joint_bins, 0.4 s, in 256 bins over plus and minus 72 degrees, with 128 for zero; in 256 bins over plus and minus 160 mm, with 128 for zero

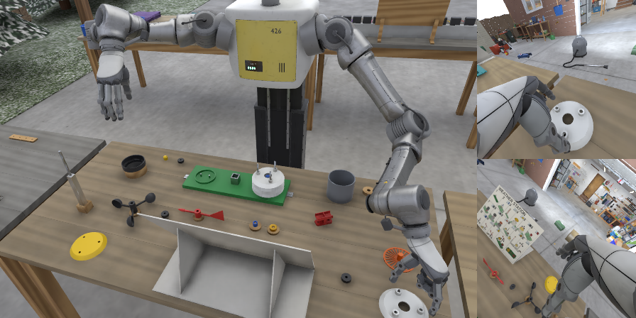R joints 53 82 -30 133 76 -78 49, 565 -300 414, 0 0 -100, 97 26 0, 104, tips 9 -10 133, 25 112 135, 6 113 135, -11 113 131. L joints 22 46 -24 80 19 -61 86, 704 522 48, 25 -20 -95, -57 -82 2, 62, tips 10 2 134, 16 -105 135, 7 -47 80, -11 -44 71. Torso joints 793. Base. Camera 1284 326 847, -75 -30 -59, -32 94 -7

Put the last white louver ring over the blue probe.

128 128 128 128 128 128 128 255 128 128 128 128 128 128 128 128 128 128 128 128 128 125 127 123 126 132 128 153 128 128 128 128 128 128 128 128 128 128 128 128 128 128 128 128
